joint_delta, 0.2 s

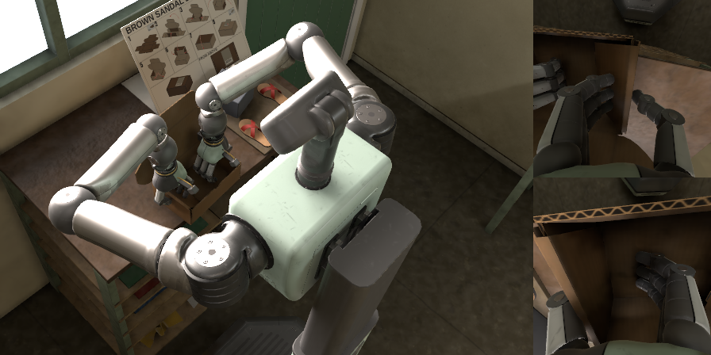R joints 84 32 -112 101 -69 -11 65, 475 -175 861, 0 -5 -100, -6 100 -5, 53, tips 0 -42 145, 23 27 145, 0 29 145, -23 28 145. L joints 77 18 -93 99 -78 -12 82, 462 1 916, 1 -13 -99, -6 99 -13, 25, tips 0 22 145, 23 -20 147, 0 -20 147, -23 -20 146. Torso joints 815. Base. Camera -274 608 2348, 34 -47 -81, -74 -67 8

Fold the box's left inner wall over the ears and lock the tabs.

R493488493489498496502501t500502500i500503501m500502501r500504502 L533443438455493521527492t500495498i500503499m500502499r500502500 B500500500
